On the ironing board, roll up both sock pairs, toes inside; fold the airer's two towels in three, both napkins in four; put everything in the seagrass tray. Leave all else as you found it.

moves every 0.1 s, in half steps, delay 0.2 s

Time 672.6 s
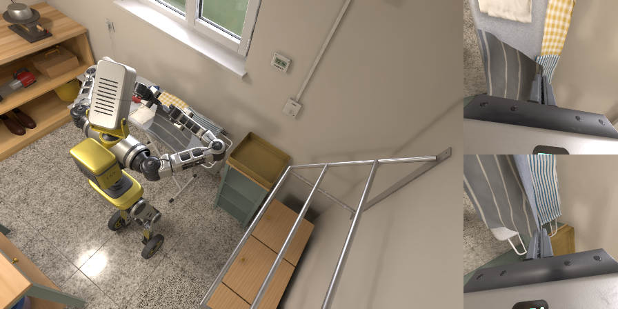C554 R491780493532583546547444568002e527737419 L442781526535583544552444565002e357748528

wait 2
R505500507 L505500507
R509500513 L509500513
R511500516 L511500516
R513500518 L513500518500498500500
R513502518 L513500518
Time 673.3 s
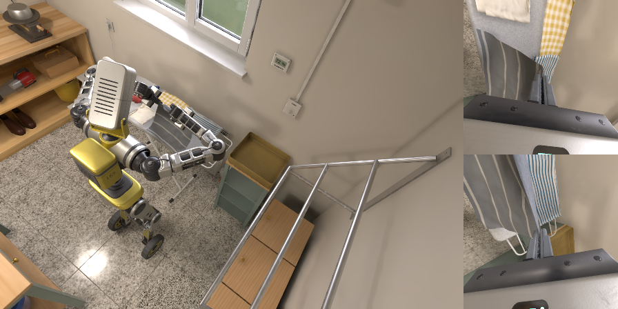C554 R492780494532583546547444568002e527737419 L443781528535583544552444565002e357748528

R514502517 L513502518500498500500
R510502515 L510502515500498500500
R508502511 L508502511
R505502507 L505502507
hold
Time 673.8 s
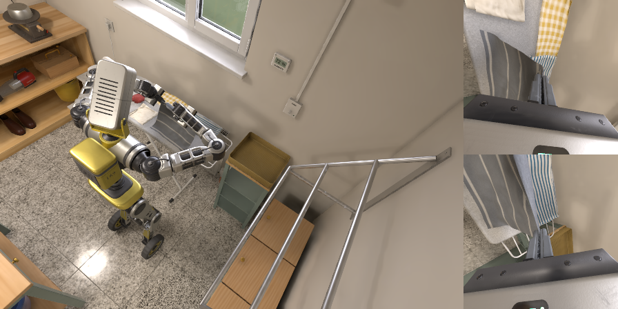C554 R495781499532583546547444568002e527737420 L446781533534583544551444566002e360749529

hold
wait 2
R498510504497500502500 L499510506497500502500
R499522508493500505500 L500522510493500505500
R503532518492502506500 L504532519493498505500
R507534524492502506500 L508534526493498505500
